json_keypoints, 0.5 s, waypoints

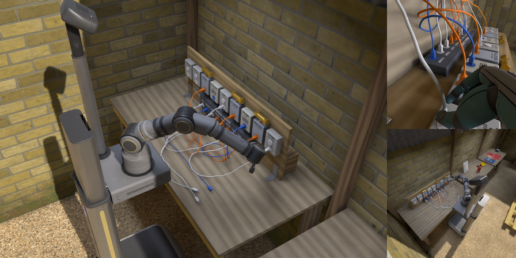R 576 -235 176, 77 0 -64, 0 100 0, 7, tips 13 26 104, 13 54 105, 5 36 62. Base. Camera -302 -1164 1318, 38 68 -63, 87 -50 -1
{"arm": {"points": [483.8, -234.5, 253.1, 575.7, -248.1, 175.9, 575.7, -221.5, 175.8], "thumb": [12.6, 26.2, 104.3], "index": [12.6, 54.3, 105.2], "middle": [5.3, 36.5, 62.2]}, "base": [0.0, 0.0, 0.000]}

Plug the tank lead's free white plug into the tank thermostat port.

{"arm": {"points": [492.2, -234.1, 255.8, 583.4, -243.7, 177.8, 583.3, -223.7, 177.7], "thumb": [12.8, 30.2, 104.4], "index": [13.3, 49.5, 105.3], "middle": [5.2, 36.3, 62.1]}, "base": [-0.1, 0.0, 0.000]}
